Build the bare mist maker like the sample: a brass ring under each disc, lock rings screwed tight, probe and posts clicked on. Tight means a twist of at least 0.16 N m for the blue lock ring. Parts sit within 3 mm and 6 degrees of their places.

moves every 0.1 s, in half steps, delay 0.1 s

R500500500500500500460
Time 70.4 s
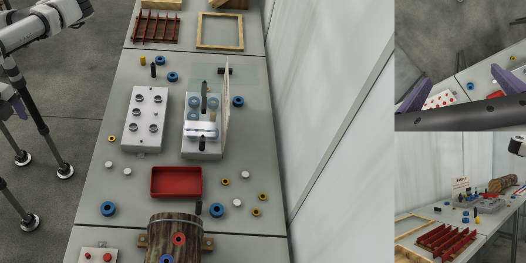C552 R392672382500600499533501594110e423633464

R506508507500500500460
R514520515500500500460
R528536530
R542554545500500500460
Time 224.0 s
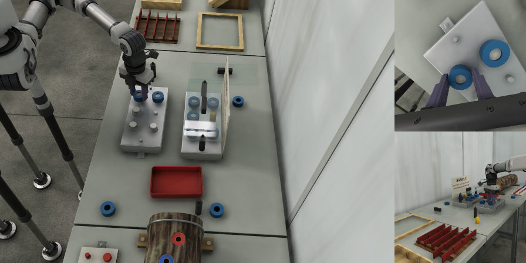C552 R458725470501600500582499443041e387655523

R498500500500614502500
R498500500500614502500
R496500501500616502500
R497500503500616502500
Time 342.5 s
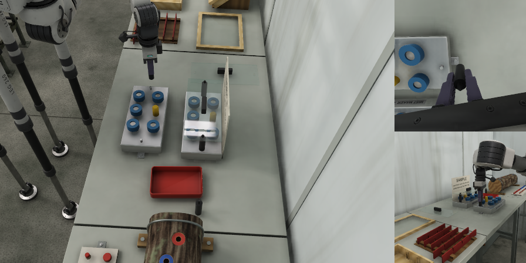C552 R468715492501600500484500599019e424647570

R500482461
R499490482
hold
R500500500
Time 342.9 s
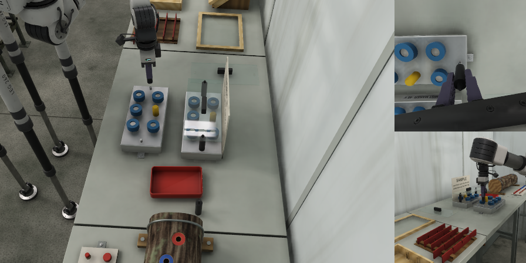C552 R467711482501600500484500599019e433644565

hold
hold
hold
R500520502
R500538502
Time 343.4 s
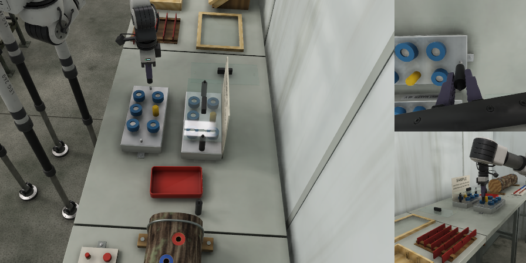C552 R467711482501600500484500599019e433644565

R500536502498500500500
R500522502
R498516500
R498518500
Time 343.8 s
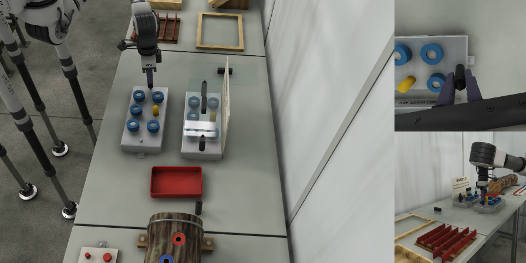C552 R468717483500600499484501599019e433648565

R500522500
R500522500
R500524500
R500530500
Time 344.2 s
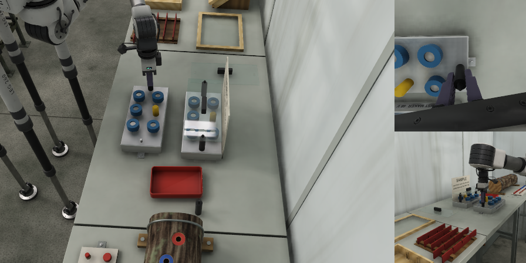C552 R468720483500600499484501599019e434649565

hold
hold
hold
R498510500
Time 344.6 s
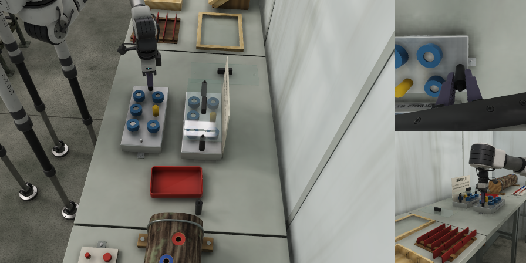C552 R468721483501600500484501599019e434649565

R498498500
R498494500
hold
hold
R498494500500500500512
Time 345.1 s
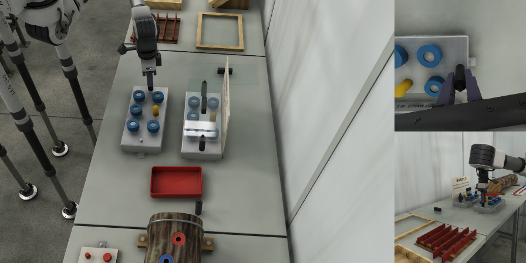C552 R468721483501600499484501599019e434649565

hold
hold
hold
hold
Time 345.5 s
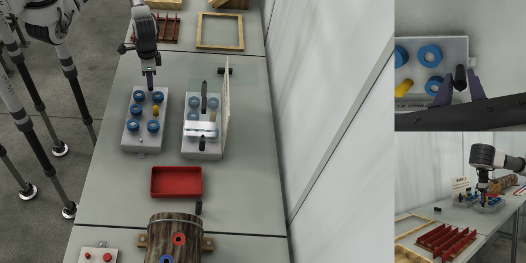C552 R467720483501600499484501599031e434648565

hold
hold
hold
R502482500
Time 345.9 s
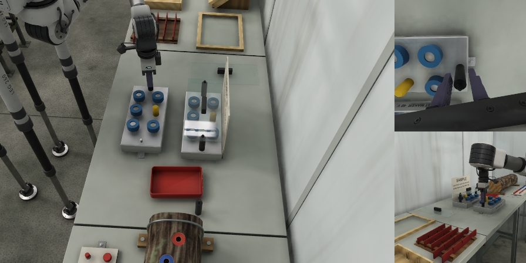C552 R467720483501600499484501599031e433648565

R502458500
R501430498
R502410493500502500503
R507406480
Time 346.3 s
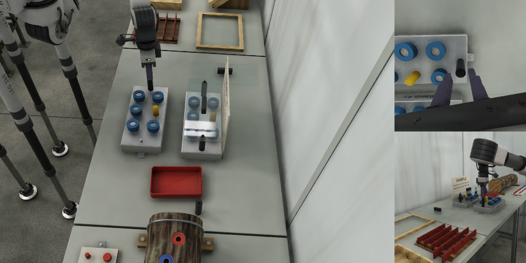C552 R468709482501600500484501599031e432644565

R515418461500502502500
R525444434500504502500
R534472413e591500434
R537500402500504500500e599516425
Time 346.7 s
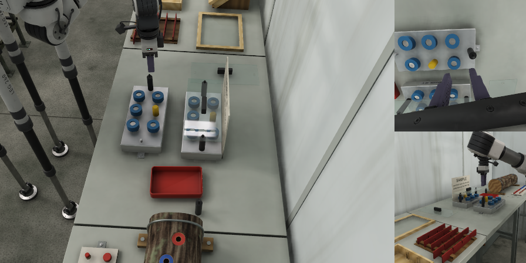C552 R472693472501600500487500599034e438636558

R539518399500504500500
R537522400500504500500
R538524398500504498500
R538524398500504498500
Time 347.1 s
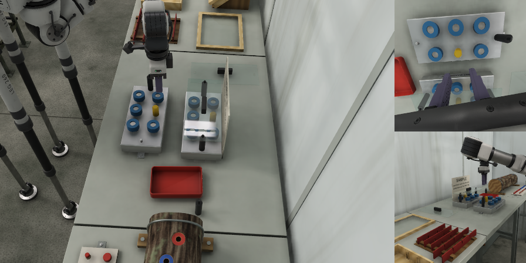C552 R480696450500600500489500599034e458638540

R539524399500506498500
R539524399
R540526397498504500500
R540526397498506500500
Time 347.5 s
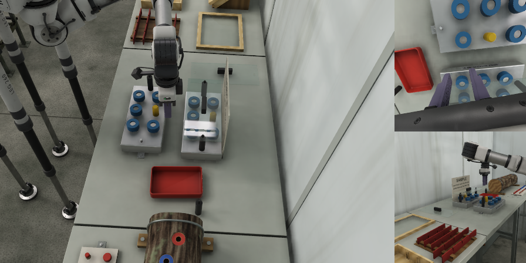C552 R488701428500600500492500600034e470640519

R540524399500506498500
R539524399500504498500
R539524399500504498500
R540524399500504498500
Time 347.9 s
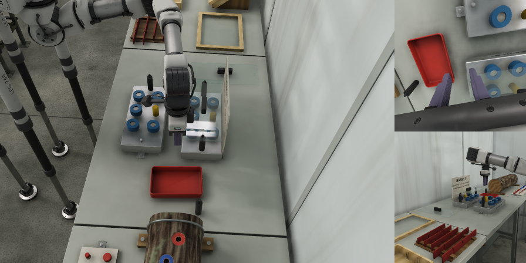C552 R496706406499600500496500600034e477645496

R540524399500504498500
R540524397498504499500
R540524399498504499500
R539522401500504498500
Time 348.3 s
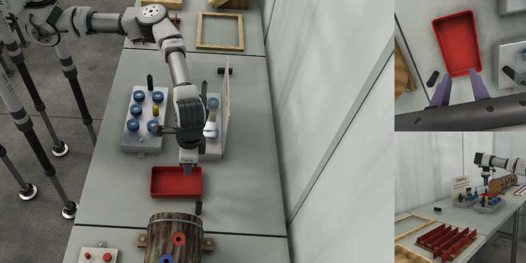C552 R504711384499600500499500600034e477651472

R539522408500504498500
R529516429
R521512453
R513506476
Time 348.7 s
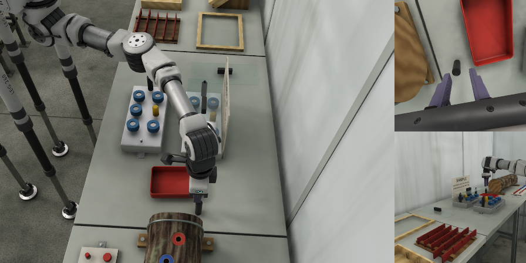C552 R511715366499600500501500600034e468657446

R506502492
hold
hold
R502510501500502498500
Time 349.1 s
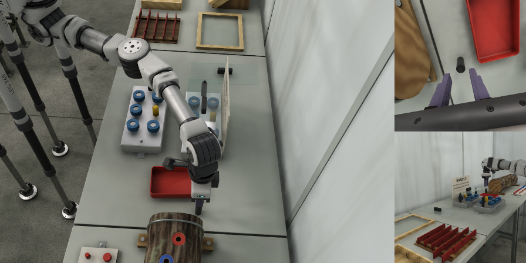C552 R512716364499600500501500600034e466659441

R502524501
R500544502
R500558502
R502554501
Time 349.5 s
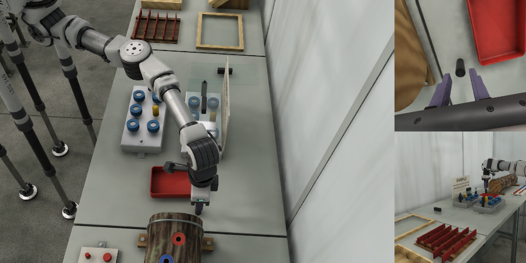C552 R512723364500600500502500600034e466661442

R502540500
R500522500
R500510500
hold
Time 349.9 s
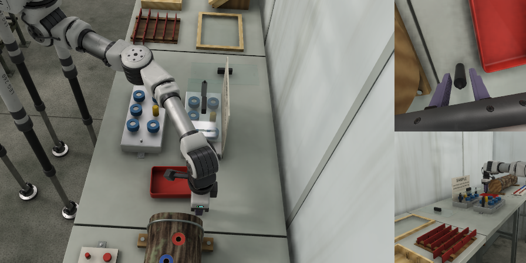C552 R512730365500600500502500600034e466665442

hold
R500500500500500500466
hold
hold
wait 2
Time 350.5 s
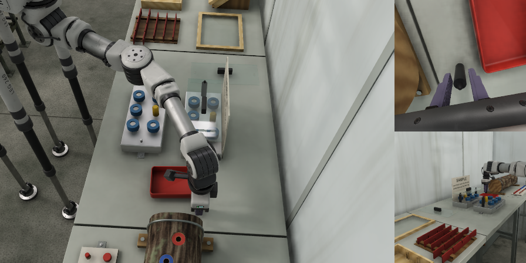C552 R512730365500600500502500600024e466666442

hold
hold
hold
R498482500
R497462503
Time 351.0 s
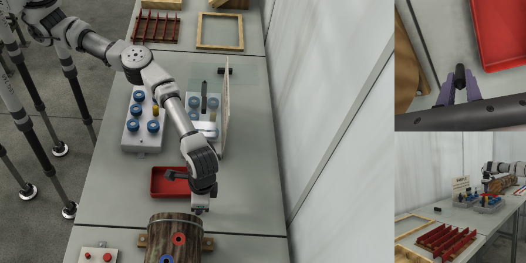C552 R512730365500600500502500600019e466666442

R490436511
R481422523
R467428541
R451448560
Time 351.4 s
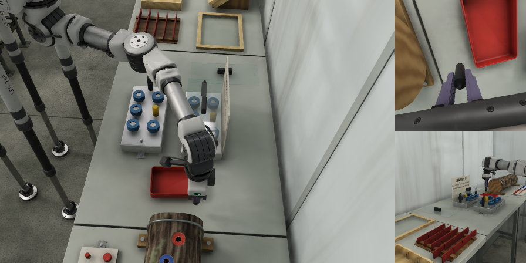C552 R509716368501600500502500600019e469658447

R440472573
R434488581
R432498583
R430500584
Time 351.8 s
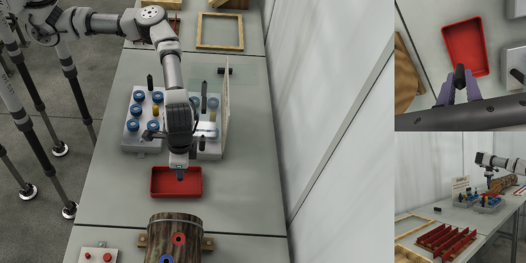C552 R496710384501600499502501600019e476650469

R430500582
R432502583e498478583
R432502583
R432500581
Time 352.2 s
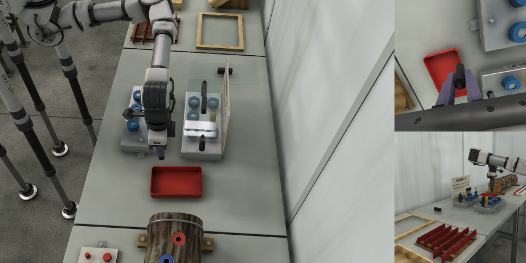C552 R482710402501600500502500600019e477646489

R433500579
R438502573
R453502557
R469500539
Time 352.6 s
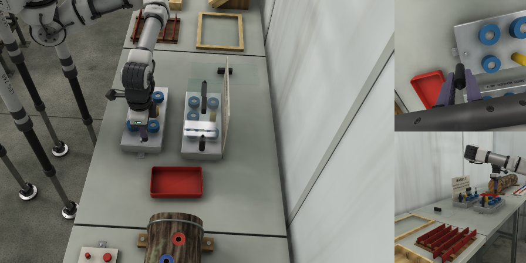C552 R468711418502600499502501600019e475642506

R484500518
R495500503500500502500
hold
hold
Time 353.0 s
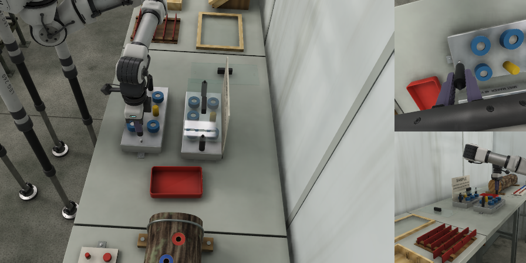C552 R465711422501600500502500600019e473642511

R502522500
R501540498
R500536498
R500522500
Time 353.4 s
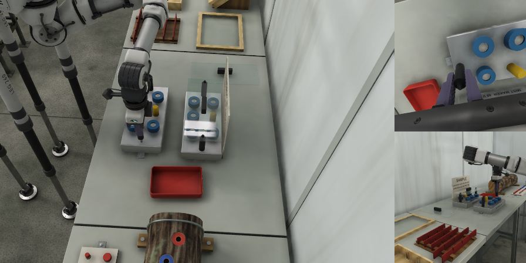C552 R465716422500600500502500600019e474644510

R500518500
R500518500
R500520500
R500522500
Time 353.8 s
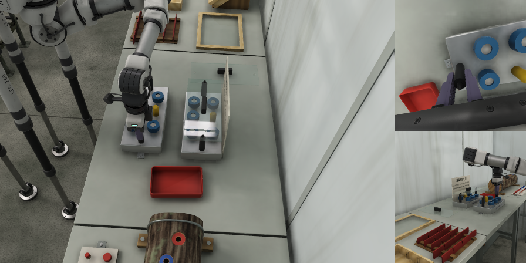C552 R465720422500600500502500600019e475646510

R500526500
R502532500
R502534500
hold
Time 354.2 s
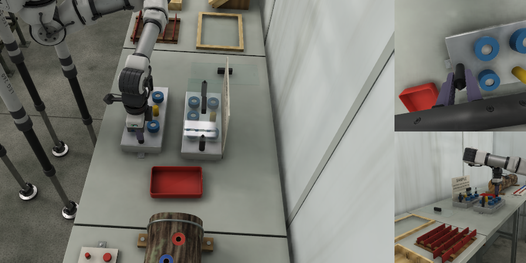C552 R465720422501600499502501600019e475647509

hold
R500530500
R500528500
R500512500
R500498500
R500494500
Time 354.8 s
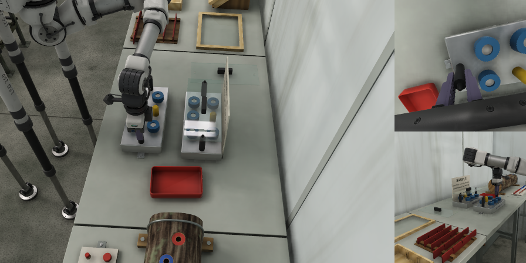C552 R465721422501600499502501600019e475647510

hold
hold
R500494498500500502512
hold
hold
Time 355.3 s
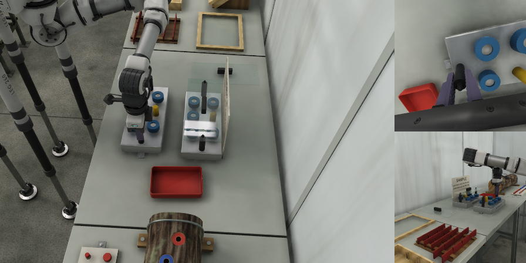C552 R465721422501600499502501600019e475647510

hold
hold
hold
hold
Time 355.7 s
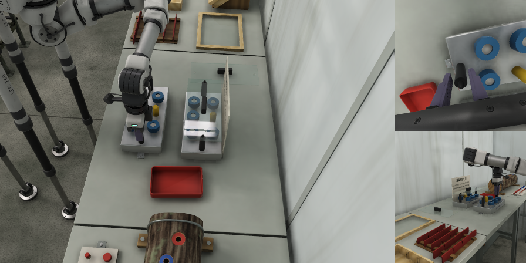C552 R465720421500600499502501600031e475646510

hold
R500482502
R500462500
R498446500
R490442501
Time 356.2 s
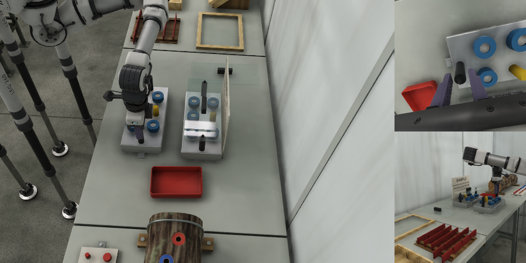C552 R465716422500600499502501600031e474644510

R469458502
R454478507
R471492526
R502498547
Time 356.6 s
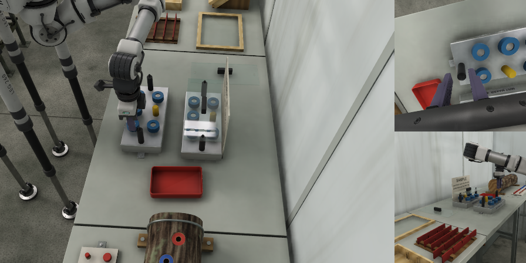C552 R459707422500600500502500600031e473639511

R533500566
R556502576
R568502582
R572500581
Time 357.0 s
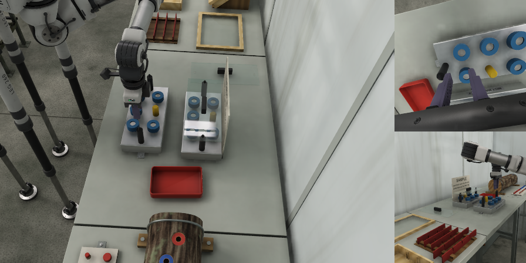C552 R465706435500600499502501600031e468641525

R572500581500498500500
R572500581
R572502581
R574502580
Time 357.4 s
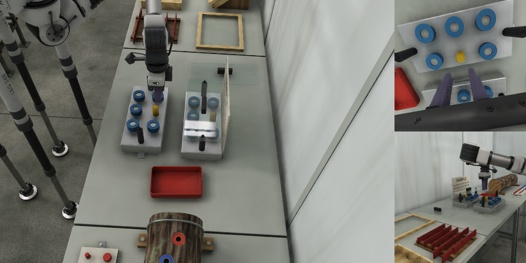C552 R481706453500600499501501600031e460644541

R573500578
R572500579
R572500581
R572500581
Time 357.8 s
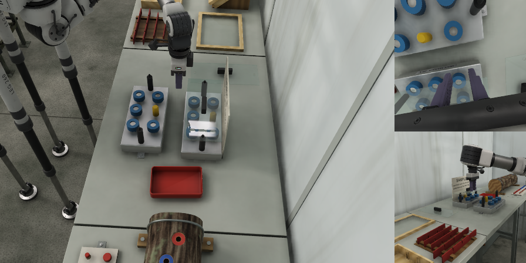C552 R496706470500600499501501600031e453648550

R572500579
R572500579
R572502581
R572502581
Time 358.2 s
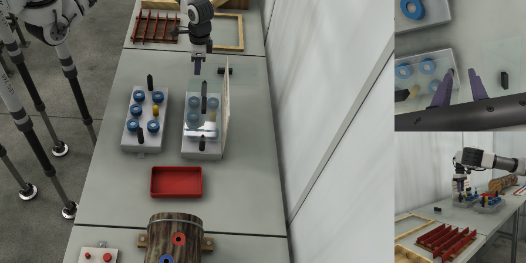C552 R512706488500600499501501600031e450650553

R573502578502500500500
R573504576
R569520575
R561540569
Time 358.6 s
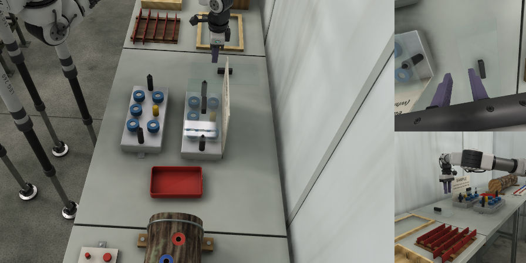C552 R528707505500600500501500600031e452652552

R548564552
R531576533
R516568515
R507550504
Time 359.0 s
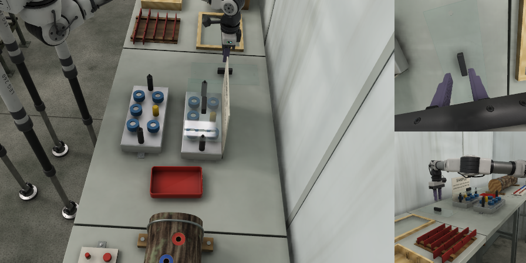C552 R538719517499600500501500600031e455659550

R502524500
R500508500
R500500500
hold
